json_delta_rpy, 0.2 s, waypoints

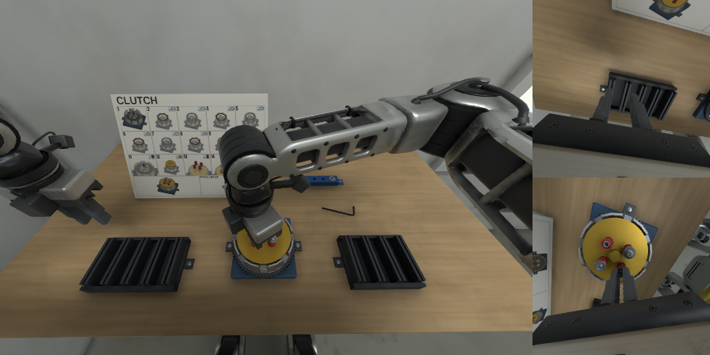R 283 25 961, 0 1 -100, -84 -55 0, 8. L 310 360 982, 0 0 -100, 0 -100 0, 30. Base. Head 0 47. Camera 120 0 1310, 68 0 -73, 0 -100 0

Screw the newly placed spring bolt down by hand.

{"right": {"position": {"x": 0.2, "y": 0.3, "z": 0.1}, "rotation": {"roll": -0.5, "pitch": 0.1, "yaw": 25.5}, "grip": 0.13}, "left": {"position": {"x": 0.2, "y": 0.0, "z": -0.1}, "rotation": {"roll": -0.2, "pitch": -0.3, "yaw": 0.3}}, "base": {"forward": -0.3, "left": 0.0, "turn_left": 0.0}, "head": {"pan": 0.3, "tilt": -0.1}}
